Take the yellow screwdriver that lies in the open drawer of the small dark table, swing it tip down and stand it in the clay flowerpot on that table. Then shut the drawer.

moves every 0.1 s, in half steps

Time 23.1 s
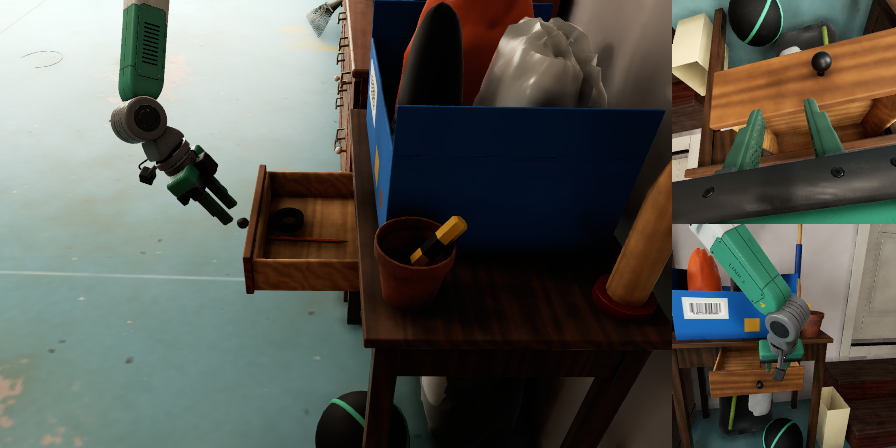C538 R454657467559581500500500600040e431537514

R487572560
R494566552
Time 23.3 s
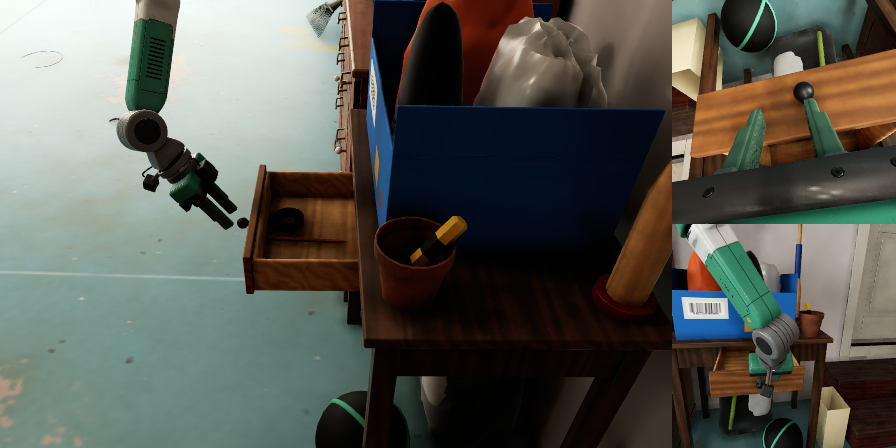C538 R453665473559581500500500600040e436542513

R496550538
R499532524
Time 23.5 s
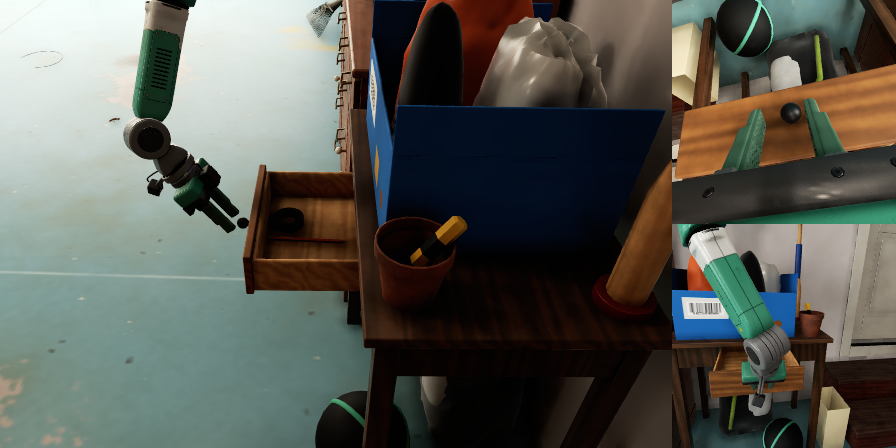C538 R453670477559581500500500600040e440545510

R497516511
hold
